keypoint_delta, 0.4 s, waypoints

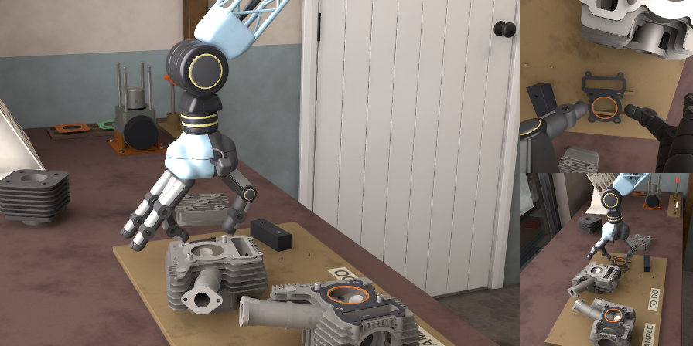R -86 482 1254, 4 100 2, -92 4 -40, 60, tips 0 -43 166, 30 125 157, 0 41 169, -30 125 157. Camera 540, 0 29 96, 100 -1 0

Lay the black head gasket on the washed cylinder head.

R502528500494501500503500501t500501499i500500500m500499499r500500500
